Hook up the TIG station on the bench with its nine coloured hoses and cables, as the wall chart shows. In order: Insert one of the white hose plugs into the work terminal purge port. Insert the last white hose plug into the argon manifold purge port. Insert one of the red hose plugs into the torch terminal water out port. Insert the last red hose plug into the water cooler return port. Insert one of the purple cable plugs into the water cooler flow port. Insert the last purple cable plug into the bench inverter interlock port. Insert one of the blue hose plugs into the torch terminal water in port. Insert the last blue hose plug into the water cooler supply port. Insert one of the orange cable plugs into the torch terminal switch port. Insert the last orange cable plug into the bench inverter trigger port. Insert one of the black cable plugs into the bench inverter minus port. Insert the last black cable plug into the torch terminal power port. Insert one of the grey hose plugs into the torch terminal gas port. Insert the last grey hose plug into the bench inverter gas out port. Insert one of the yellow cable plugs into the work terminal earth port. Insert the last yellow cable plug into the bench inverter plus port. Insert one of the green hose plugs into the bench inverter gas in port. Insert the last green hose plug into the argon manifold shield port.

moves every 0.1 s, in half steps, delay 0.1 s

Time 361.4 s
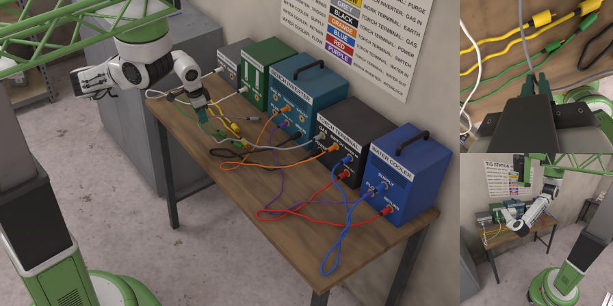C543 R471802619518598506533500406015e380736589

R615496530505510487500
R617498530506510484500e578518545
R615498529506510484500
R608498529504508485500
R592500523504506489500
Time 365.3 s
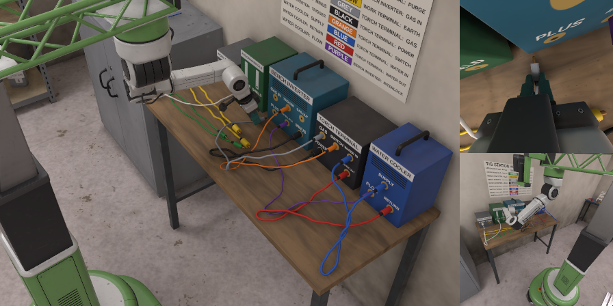C543 R518815631533593515542500409014e418751601

hold
hold
hold
hold
hold
R512500503500504500500
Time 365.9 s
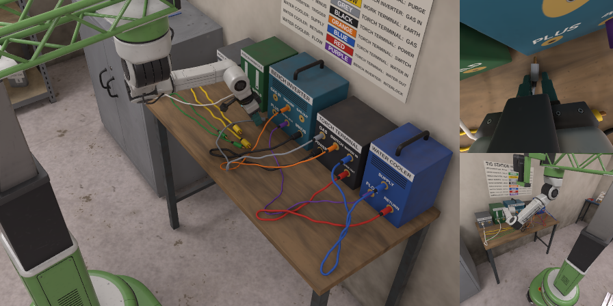C543 R519815631533593515542500409023e419751601

R523500507500508500476
R519500507500508500500
hold
hold
R505498506
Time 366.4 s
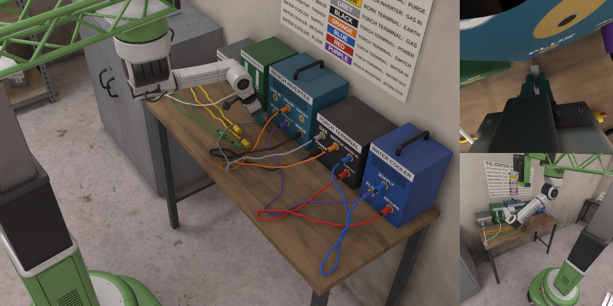C543 R521815631533594513537499407015e422750603

hold
hold
R501468497502498499500
R498434486e485480516
R493404466499494498500e477476517
R486392447498490501500e478478515
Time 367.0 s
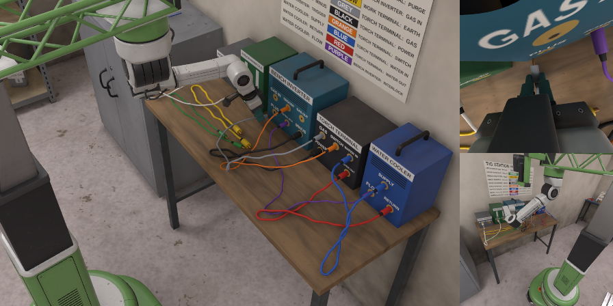C543 R521809630533594513537500407014e421748605

R490388434500490500500e489480514
R496394425500490500500e506482517
R511418409499488503500
R527446393499488503500
R546478384500488500500
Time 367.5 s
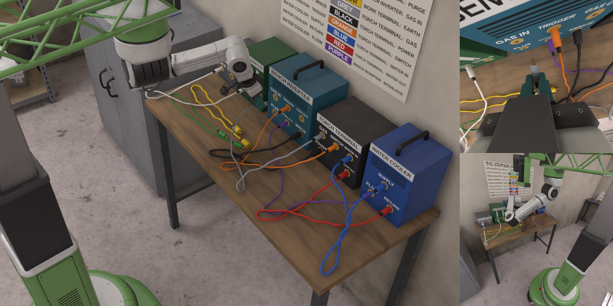C543 R520784615532593516545500411014e421744608

R560502391500488500500
R574526422500490500500
R581538456500492500500e590514485
R570530490
R553516511
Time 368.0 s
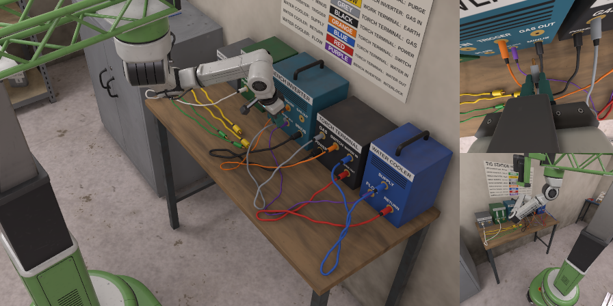C543 R537784589529594519555500416014e444750606

R528506513
hold
R501498502
hold
hold
R504498505503498497500
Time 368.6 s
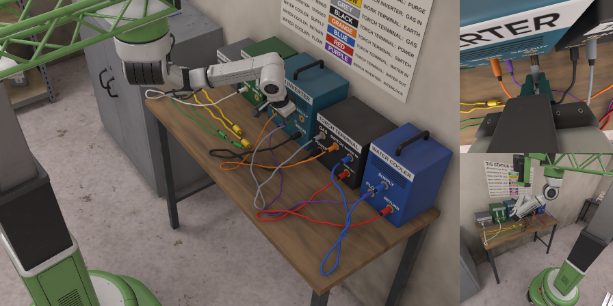C543 R544786590530594519555500416014e450749605

R510498508506496493500
R513500509
R513500509
R513500509
R514498511
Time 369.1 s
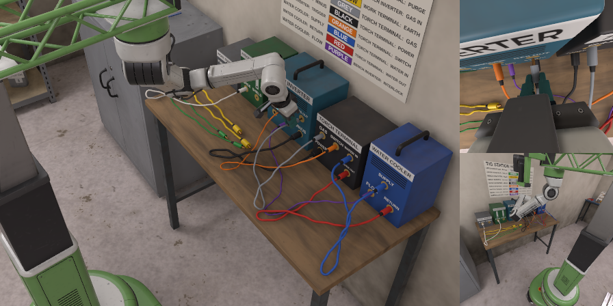C543 R546786592532592522556500417014e450750605

R517498512
R518498511
R513500509
hold
hold
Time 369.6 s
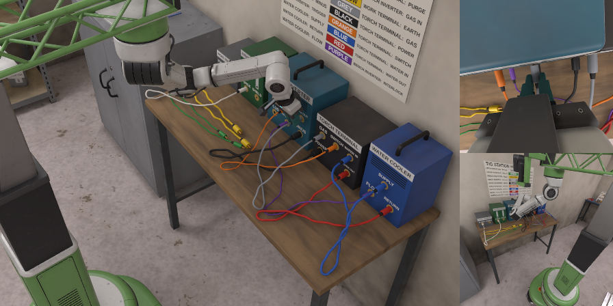C543 R549786594531593521556500417014e453748606

hold
R501498502
R497498499
R497498497
hold
hold
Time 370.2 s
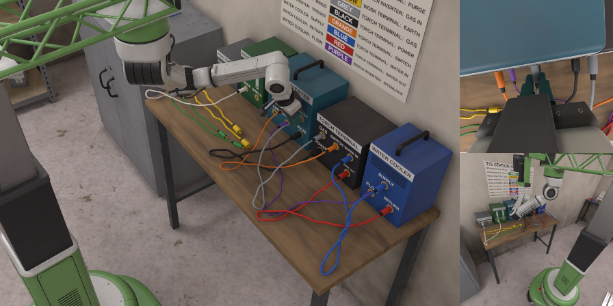C543 R550786594532592522556500417014e453749605

R500498500
hold
hold
hold
R500500500500500500514
R500500500500500500509
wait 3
R499498498
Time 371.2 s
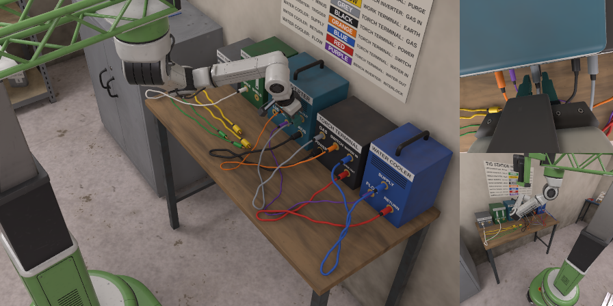C543 R550786594532592522556500417023e453749605

R491490495
R476470487500502500500
R457458487500510500505
R439466497500530500500
R427480514501546502500
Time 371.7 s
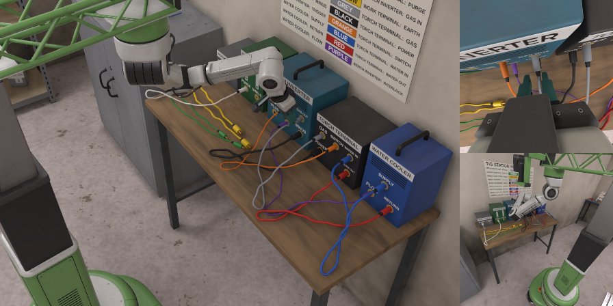C543 R543780592534592520551500414023e449748606

R428492529501554502500e398472523
R434498537498556501500e401466519
R436500543498556501500e407464514
R435500545499554503500e416462510
R436500547501554502500e426462508
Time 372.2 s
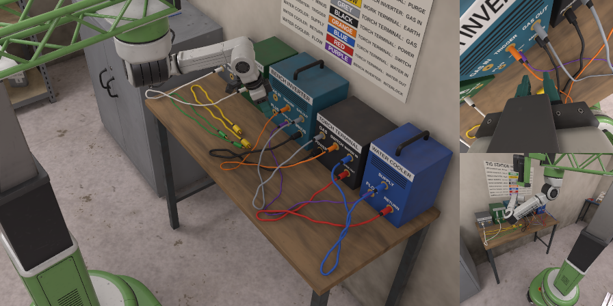C543 R527779599538592504510500400028e424741611

R438500546500554500500
R439504544498556501500
R441512540501556502500
R448522535501556502500
R456536529501554502500
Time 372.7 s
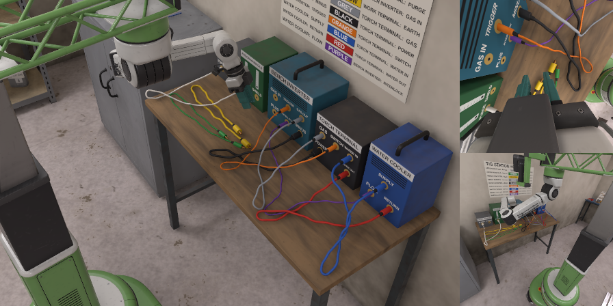C543 R509780612533593484456500410028e408733612

R466550522500554500500
R472562515500554500500
R478568510503554501500
R484564508503548501500e523502507
R487550506503536501500
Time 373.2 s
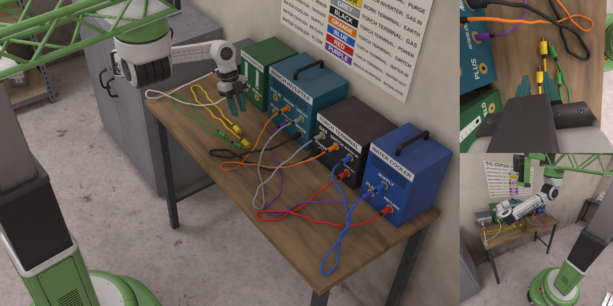C543 R501794617523593471421500438028e408733612

R491532504500522500500
R496514502500510500500
R500504500
hold
hold
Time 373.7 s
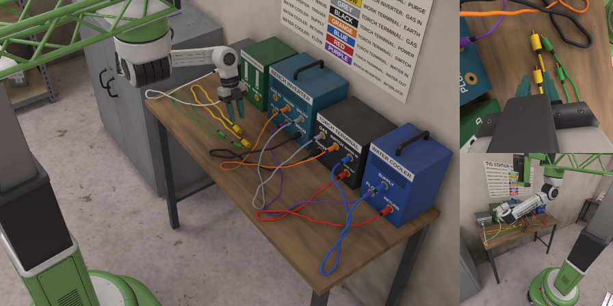C543 R499801618517593468411500454028e412733613

R497524503500496500503
R494548507500494500500
R496554506
R499542503502498499495
R504528505
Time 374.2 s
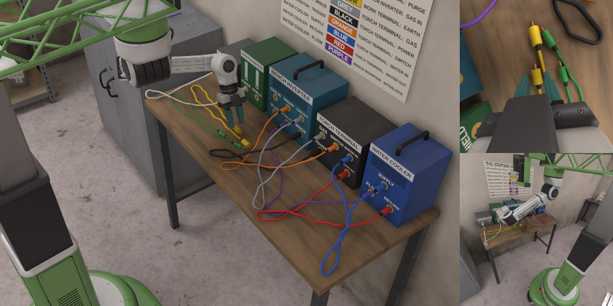C543 R499810619517593468412500452031e412737611

R510516507
R511514506500500500505
R508514503
R506512504502500499490
R506512504503500497472
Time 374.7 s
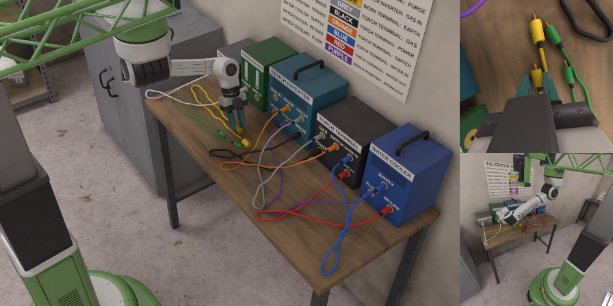C543 R500814620516593468413498451023e415739610

hold
hold
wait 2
R499478507502492499500e485488505
R492444517500482500500e471474509
R483426530499468498500e460472503
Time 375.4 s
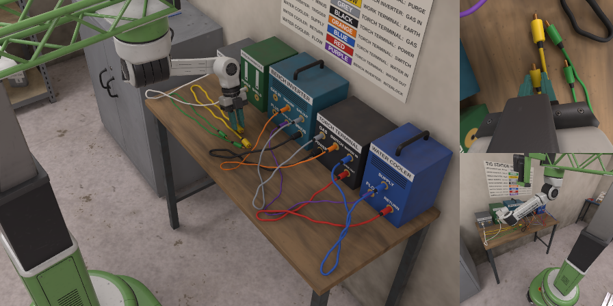C543 R500814620516593468413498451020e415738611

R478432543500454500500
R476444553500448500500
R474454558500446500500
R471464562500446500500
R468474565500446500500
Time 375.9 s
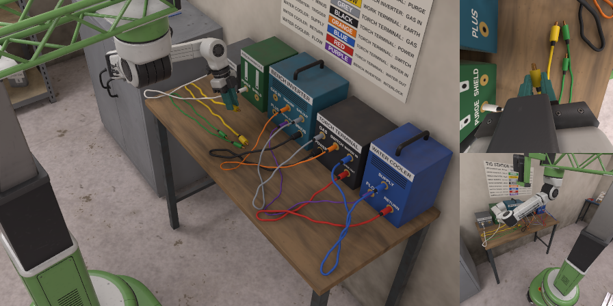C543 R496797631527593476436499423020e404733610

R466484571500446500500e472492491
R464492574500444500500e476492491
R462496575503446501500e481496491
R464502574503446501500e488500492
R469506576502446499500e497502497
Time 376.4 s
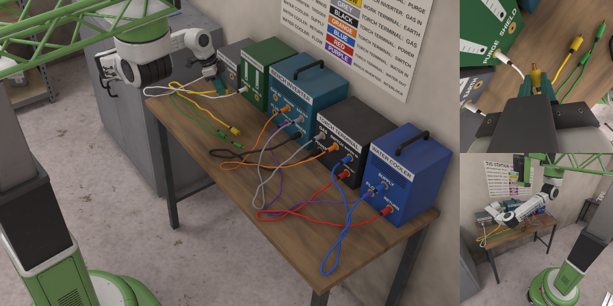C543 R486792651536593494487499401020e397732607

R472512577500446500500e503502501
R480522575501446502500e514504507
R490530573501446502500e527508510
R504534571503450501500e538508515
R516534568503456501500e550504523
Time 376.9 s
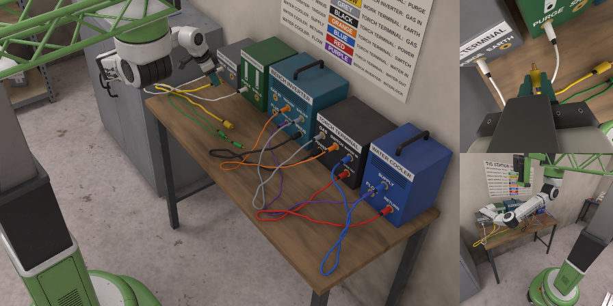C543 R480797671534593512536499407020e399733608

R529526553503472501500
R534514535501488502500
R524504518
hold
R502498499502500499500
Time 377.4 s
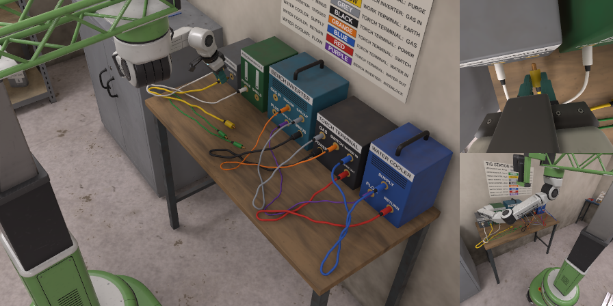C543 R485803683529593520555500417020e411733613

hold
hold
hold
hold
hold
R504500505496502502500
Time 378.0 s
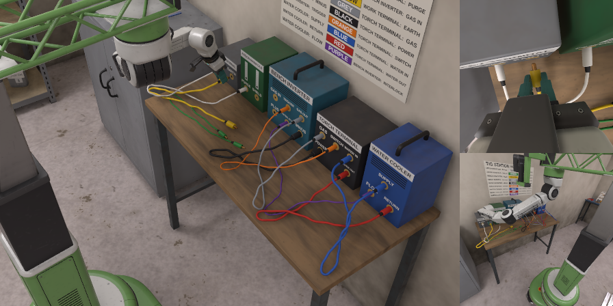C543 R486803683530593521555501417020e411733613

R510500507495504504500
R513498509497504503500
R513498509
R515498509
R515500509
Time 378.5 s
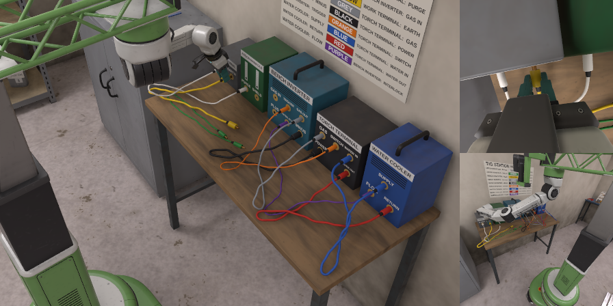C543 R488803685529594518553500415020e416732615

R518500511
R518500511
hold
R511500506
hold
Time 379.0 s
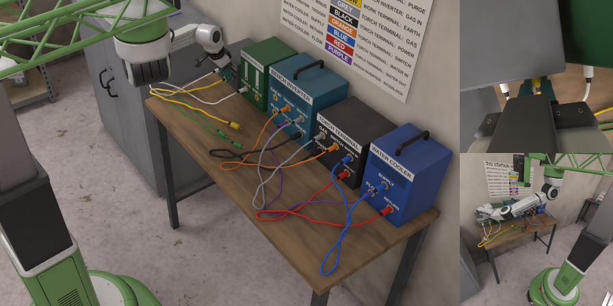C543 R490803687527595517554500416020e420731617

hold
R503498501
R498498496
R498498496
R498498496
hold
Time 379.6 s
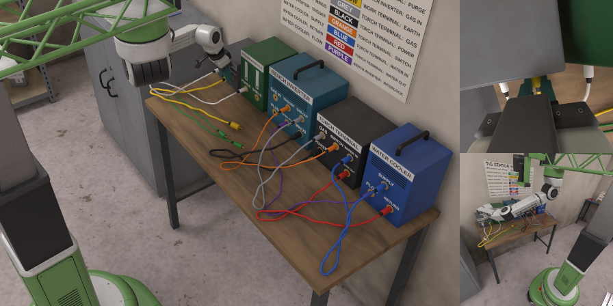C543 R490803687528594518554500416020e419731617

hold
R500498500500500500500
hold
hold
hold
R499498498500500500514
R499498498500500500508
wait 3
R500500500
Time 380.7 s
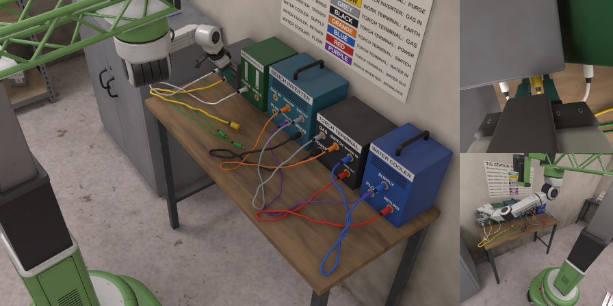C543 R490803687528594518554500416032e418731616

hold
R500500500
R494492496
R482472484500502500500
R471458465500510500500
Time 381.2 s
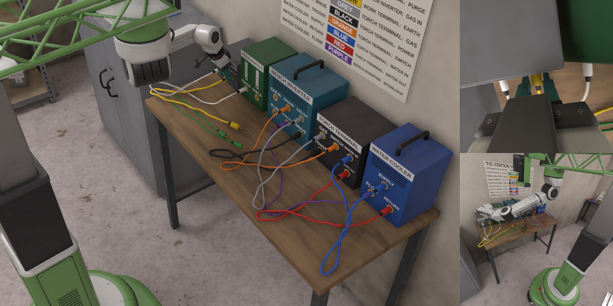C543 R489802686528594518554500416028e418731616

R469462437500526500500
R478478413499542498500
R496492405499552498500e452510472
R513498404499554498500e468506479
R525500402499554498500e483506486
